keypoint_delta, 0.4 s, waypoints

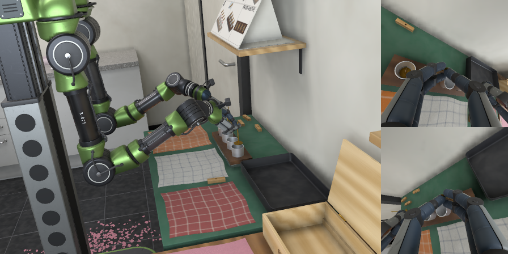R 110 543 1349, 68 65 35, 0 47 -88, 0, tips 0 -7 145, 12 6 147, -12 4 146. L 85 543 1493, 75 65 -14, 25 -47 -85, 0, tips 0 7 145, 12 -6 147, -12 -4 146. Base. Camera 695, -4 37 93, 100 10 0

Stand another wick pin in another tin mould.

R495501501500498504500502496t500503499i500495498m500499500 L495500493499501500500501500t500497499i500505498m500500500 B499500500
